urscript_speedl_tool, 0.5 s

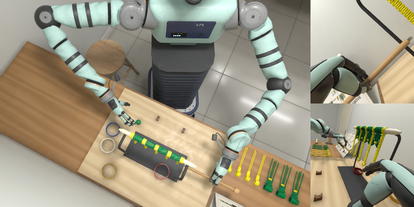R -111 947 254, 58 81 -9, 26 -29 -92, 81, tips 13 -10 103, 18 89 104, 3 90 105. L 235 959 -19, -24 83 -50, 35 55 76, 7, tips 13 -31 104, 18 -50 106, 4 -51 105. Base. Camera 1895, 0 95 30, 100 0 0

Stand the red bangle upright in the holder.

speedl(in_tool([0.010, 0.083, 0.083, -0.89, 0.39, 0.26]), a=5) # right
rq_move(0) # right
set_thumb([0.000, 0.000, 0.000]) # right
set_index([0.000, 0.000, 0.000]) # right
set_middle([0.000, 0.000, 0.000]) # right
speedl(in_tool([0.000, 0.000, 0.000, 0.00, 0.00, 0.00]), a=5) # left
rq_move(255) # left
set_thumb([0.000, 0.000, 0.000]) # left
set_index([0.000, 0.000, 0.000]) # left
set_middle([0.000, 0.000, 0.000]) # left
set_base([0.000, 0.000, 0.000])
